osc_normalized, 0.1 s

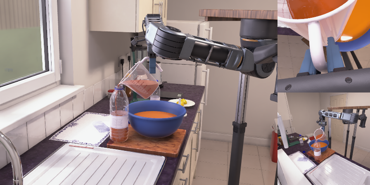R 557 -383 1283, -2 0 -100, -50 -86 1, 16. Camera 1347 880 1565, -48 -84 -25, -87 49 2

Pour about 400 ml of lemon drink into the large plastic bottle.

[0.000, 0.000, 0.000, 0.000, 0.000, 0.000, 1.00]
